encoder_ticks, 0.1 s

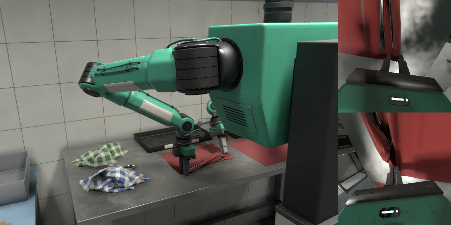R joints 69 37 -101 97 94 -80 -28, 449 -166 34, -45 3 -89, 89 -7 -45, 2. L joints 83 24 -126 115 64 -59 6, 399 84 16, 0 -1 -100, -100 8 0, 23. Torso joints 781. Base. Camera -508 642 567, 85 -46 -27, -48 -87 -3
2831,2471,900,3146,3123,1135,1734,2,2987,2318,616,3357,2781,1380,2114,23,781,0,0,2048

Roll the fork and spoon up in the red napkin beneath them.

2831,2471,900,3146,3123,1135,1734,3,2988,2318,617,3357,2782,1380,2114,21,781,0,0,2048
